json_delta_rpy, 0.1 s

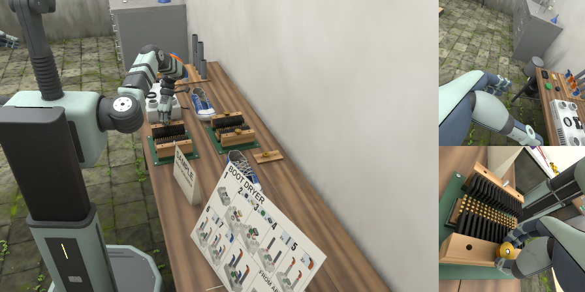R 459 -273 89, 0 0 -100, -97 24 0, 22, tips 13 22 104, 20 57 105, 5 57 105, -8 34 52. L 479 313 449, 36 -84 -42, -77 -51 38, 81, tips 13 10 103, 18 -89 104, 3 -89 105, -11 -90 102. Base. Camera -941 -535 967, 81 1 -59, 2 -100 1

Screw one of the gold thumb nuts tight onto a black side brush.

{"right": {"position": {"x": -1.0, "y": -1.0, "z": -0.1}, "rotation": {"roll": -0.2, "pitch": 0.0, "yaw": -11.2}, "grip": 0.09}, "left": {"position": {"x": 0.0, "y": -0.4, "z": 0.1}}}
